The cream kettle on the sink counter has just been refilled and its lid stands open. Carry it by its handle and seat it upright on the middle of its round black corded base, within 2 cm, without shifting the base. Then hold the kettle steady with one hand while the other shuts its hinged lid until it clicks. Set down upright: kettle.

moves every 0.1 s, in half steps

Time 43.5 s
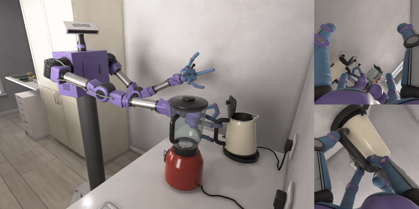C519 R581601463595528484528404497114t500401678i510501679m500534633r490501680 L570545547543462418485407535195t500610679i610500679m500390679r390500679

Rt500524502i492497495r502497498
Ri490495494
Ri486494492r508496495
Rr512496493
hold
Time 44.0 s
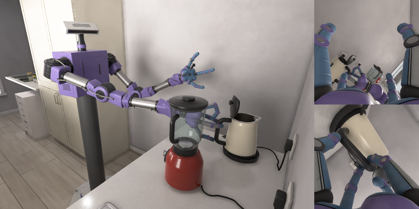C519 R581601463595527484527404497111t500403678i514501681m500534633r484500681 L570545547543462418485407535195t500610679i610500679m500390679r390500679

hold
hold
hold
L502496494495500505500
L508492488487502509500
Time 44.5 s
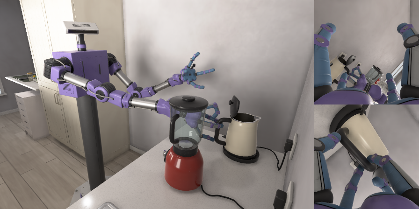C519 R581601463595527484527404497111t500404678i514501681m500534633r485501681 L570544547543461419487408537195t500610679i610500679m500390679r390500679

L512488480480504513500
L513488477477506514500
L514488473477506516500
L514490471476506518500
L514492471476506520500
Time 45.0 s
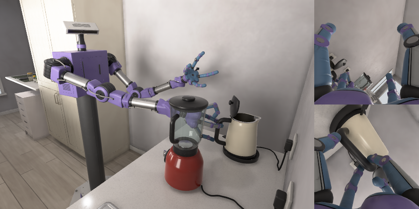C519 R581601463595527484527404497111t500404678i514501681m500534633r485501681 L574541540545451425503417556195t500610679i610500679m500390679r390500679

L514494471476504520500
L515494469476504520500
L516496467478506521500
L514498465478506521500
L510500463479506523500
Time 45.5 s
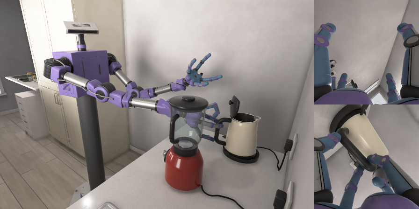C519 R581601463595527484527404497111t500404678i514501681m500534633r485501681 L579540531551445434521433572195t500610679i610500679m500390679r390500679

L511504462479506523500
L510504459479506523500
L509508455481506524500
L507508454483506524500
L503510451483508524500
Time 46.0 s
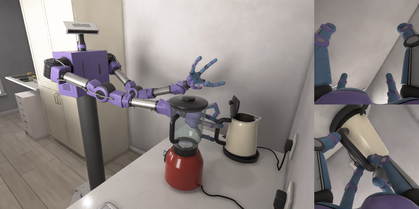C519 R581601463595527484527404497111t500404678i514501681m500534633r485501681 L582542520559446440539454580195t500610679i610500679m500390679r390500679

L502514449483508524500
L499512446483508524500
L497514443484508527500
L494516440486508527500
L491518437487510525500
